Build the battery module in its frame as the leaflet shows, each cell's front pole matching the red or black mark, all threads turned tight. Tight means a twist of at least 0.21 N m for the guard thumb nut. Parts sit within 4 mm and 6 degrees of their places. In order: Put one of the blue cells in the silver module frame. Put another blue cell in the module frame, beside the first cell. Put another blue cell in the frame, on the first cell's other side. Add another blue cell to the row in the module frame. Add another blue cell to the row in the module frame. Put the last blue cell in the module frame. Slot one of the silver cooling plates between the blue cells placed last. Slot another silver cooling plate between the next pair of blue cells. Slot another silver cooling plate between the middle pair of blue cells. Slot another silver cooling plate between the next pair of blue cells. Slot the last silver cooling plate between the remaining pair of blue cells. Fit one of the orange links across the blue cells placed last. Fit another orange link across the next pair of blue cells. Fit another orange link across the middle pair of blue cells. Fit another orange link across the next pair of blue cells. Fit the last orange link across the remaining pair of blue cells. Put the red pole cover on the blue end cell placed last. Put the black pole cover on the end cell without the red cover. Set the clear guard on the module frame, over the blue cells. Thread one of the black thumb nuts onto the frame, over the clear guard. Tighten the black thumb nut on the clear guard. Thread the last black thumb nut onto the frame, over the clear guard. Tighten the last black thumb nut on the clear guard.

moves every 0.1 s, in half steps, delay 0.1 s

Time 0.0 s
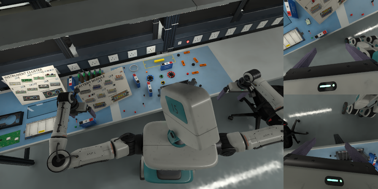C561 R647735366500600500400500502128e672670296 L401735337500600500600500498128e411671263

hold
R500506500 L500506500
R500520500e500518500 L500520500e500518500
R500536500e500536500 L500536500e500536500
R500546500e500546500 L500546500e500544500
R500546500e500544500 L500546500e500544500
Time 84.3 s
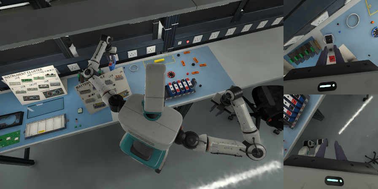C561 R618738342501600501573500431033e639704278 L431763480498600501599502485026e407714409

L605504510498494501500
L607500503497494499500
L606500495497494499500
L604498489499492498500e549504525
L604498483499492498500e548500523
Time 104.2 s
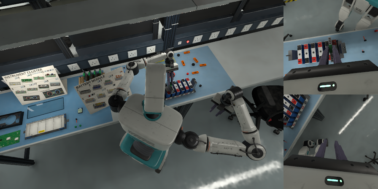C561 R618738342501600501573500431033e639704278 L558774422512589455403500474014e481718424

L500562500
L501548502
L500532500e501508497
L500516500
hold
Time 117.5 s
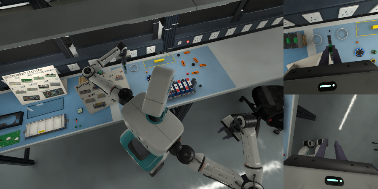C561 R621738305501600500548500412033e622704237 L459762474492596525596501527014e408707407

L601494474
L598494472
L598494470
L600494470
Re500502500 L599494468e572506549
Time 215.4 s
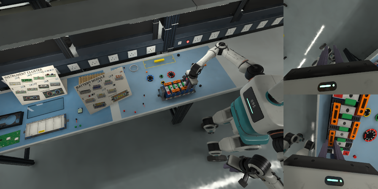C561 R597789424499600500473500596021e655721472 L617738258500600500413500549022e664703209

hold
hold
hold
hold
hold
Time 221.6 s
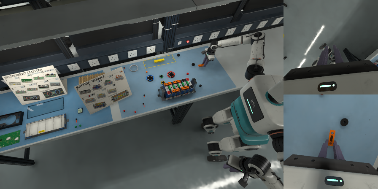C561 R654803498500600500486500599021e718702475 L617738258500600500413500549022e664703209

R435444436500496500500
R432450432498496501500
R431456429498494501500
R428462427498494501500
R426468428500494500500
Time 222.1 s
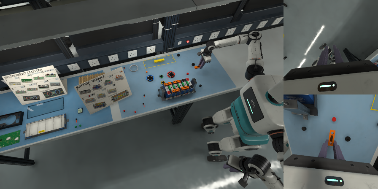C561 R636788480499600501482499598021e710703478 L617738258500600500413500549022e664703209

R426472426500496500500
R423480425500496500500
R423486425498494501500
R425492424498494501500
R429496429500496500500
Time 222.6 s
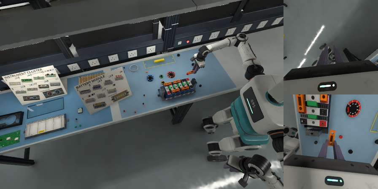C561 R616782460500600500477500597021e688710481 L617738258500600500413500549022e664703209

R444500443500496500500
R461502461e451506492
R481502481
hold
R500500500
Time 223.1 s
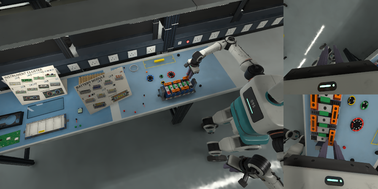C561 R603782447500600500474500597021e671714479 L617738258500600500413500549022e664703209

R500500500
hold
hold
hold
R500510500500498500500
R501522502
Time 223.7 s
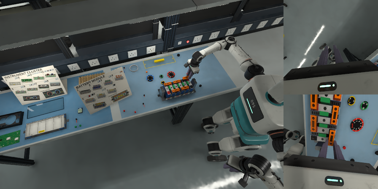C561 R603782447499600500474500597021e671714479 L617738258500600500413500549022e664703209

R501524502
R500520500
R502518499
R502518499
R500512500
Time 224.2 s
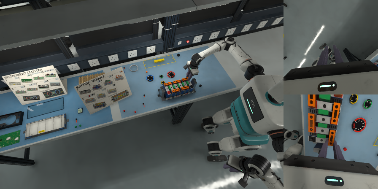C561 R603788447500600500473500596021e671715479 L617738258500600500413500549022e664703209

hold
hold
R500502500500500500510
R500502500500500500507
hold
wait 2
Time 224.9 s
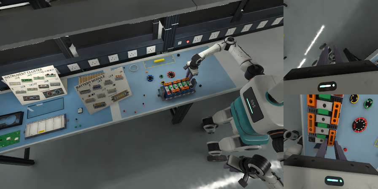C561 R603789447499600500473500596031e671715479 L617738258500600500413500549022e664703209

hold
hold
hold
R501482502500498500500
R501462504500494500500
R505446515500478500500
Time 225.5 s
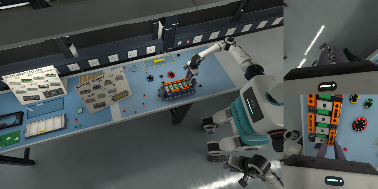C561 R603788447499600500473500596028e671715479 L617738258500600500413500549022e664703209

R509440526500462500504
R511454537500450500500
R512474540500444500507
R513490542502444499500
R514500540502444499500
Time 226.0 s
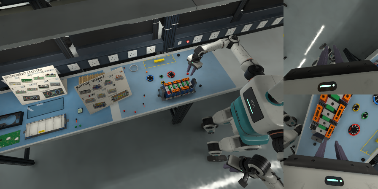C561 R605775454499600500440500580035e677712480 L617738258500600500413500549022e664703209

R514510540499442498500
R514522540499442498505
R512534540500442500500
R512546540501442502500
R514558542500444500500
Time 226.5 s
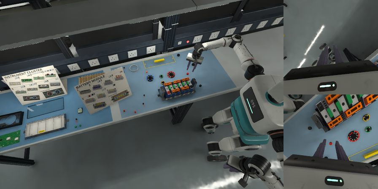C561 R609779465500600499407500538040e683712481 L617738258500600500413500549022e664703209

R514568540500444500505
R512572540501444502500
R513568538503448501500
R510552528502460499500
R504534518500472500500
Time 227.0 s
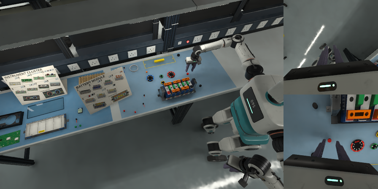C561 R612797476500600499401500487045e686712481 L617738258500600500413500549022e664703209

R503518509500486500500
hold
hold
hold
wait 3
R499512498
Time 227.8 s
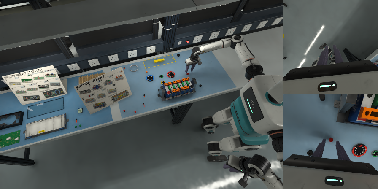C561 R613802479500600499403500474045e685713481 L617738258500600500413500549022e664703209

R499524496
R499534496
R500536500
R500536500
R500528500
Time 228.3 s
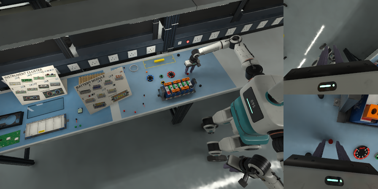C561 R613808478500600499403500474045e683714481 L617738258500600500413500549022e664703209

R500516500
hold
hold
R500498500500498500464
hold
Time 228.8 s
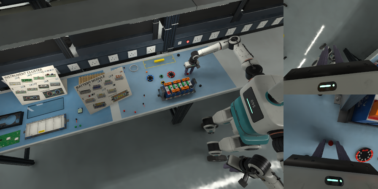C561 R613813478500600499403500474045e682715480 L617738258500600500413500549022e664703209

hold
R500500500
hold
hold
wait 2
R500480500
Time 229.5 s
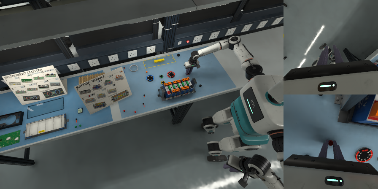C561 R613812478500600499404500473020e682715480 L617738258500600500413500549022e664703209

R499456498
R490430489
R478416474
R462420456
R447432440
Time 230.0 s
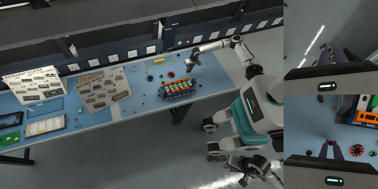C561 R611799476500600500404500473020e684713481 L617738258500600500413500549022e664703209

R440444430e436506493
R437452427
R433460424
R433468422
R430472420
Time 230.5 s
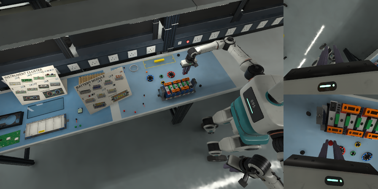C561 R595783457500600499404500473020e667715477 L617738258500600500413500549022e664703209

R428478419
R428486419
R429492419
R429498417
R429506419
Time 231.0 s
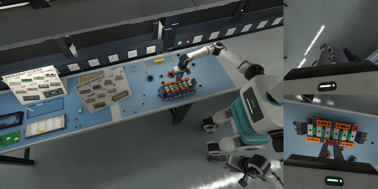C561 R575778435501600499404501473020e643717465 L617738258500600500413500549022e664703209

R430512420
R434516426
R447514440
R463510460
R481506481
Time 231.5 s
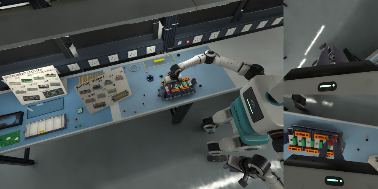C561 R558781414501600500404501473020e625718446 L617738258500600500413500549022e664703209

hold
hold
R500500500
hold
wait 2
R500510500
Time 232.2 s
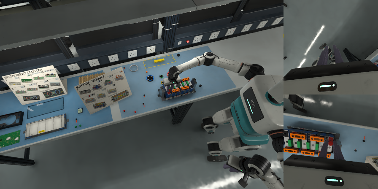C561 R555782412500600499404500473020e624718443 L617738258500600500413500549022e664703209

R500522500500502500500
R500524500
R499520498
R501520497
R502520499
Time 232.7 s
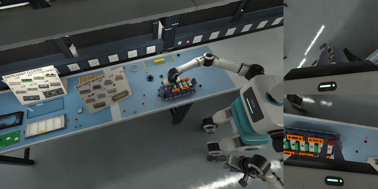C561 R555787412500600499403500474020e624720443 L617738258500600500413500549022e664703209

R501512502
hold
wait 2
R500502500500500500510
hold
hold
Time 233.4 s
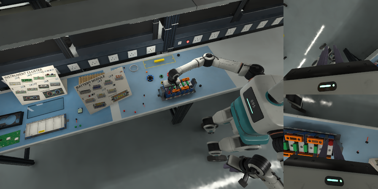C561 R556789412500600499403500474020e624721443 L617738258500600500413500549022e664703209

hold
hold
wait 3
R499480498
R501460497500498500505
R510444492500492500500
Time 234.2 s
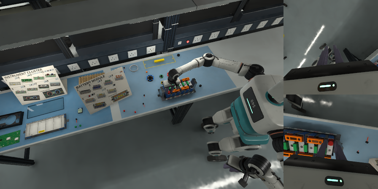C561 R556788412500600499403500474030e624721443 L617738258500600500413500549022e664703209

R526440485500484500510
R557454480500482500500
R586478481500484500511
R600492482500488500500e546494558
R603496486499490498500e542498549
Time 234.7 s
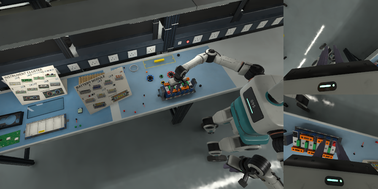C561 R567775408499600500407499462043e629717451 L617738258500600500413500549022e664703209

R601496486499490496500e543500544
R593496489499492496503
R575498491499494498500
R551500493
R526502495
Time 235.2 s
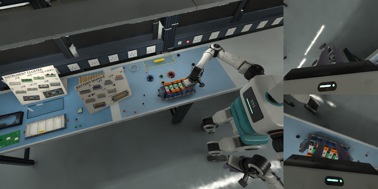C561 R592774404499600499411498455046e640716463 L617738258500600500413500549022e664703209

hold
R502500499
hold
B500500499
B497500489
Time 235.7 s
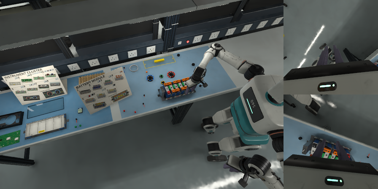C561 R596774404499600499411499454046e641716464 L617738258500600500413500549022e664703209

B491500472
L501498502 B484501455
R503500503500500500500 L501498504 B481501445
B481501446
B485500455
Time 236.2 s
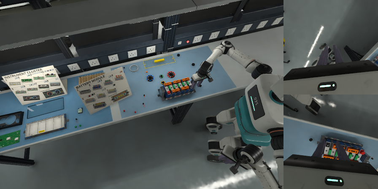C561 R612774418500600499405499468046e662716470 L613738271500600500420500560022e654703215

B491500472
hold
R497500497 L499502496
hold
hold
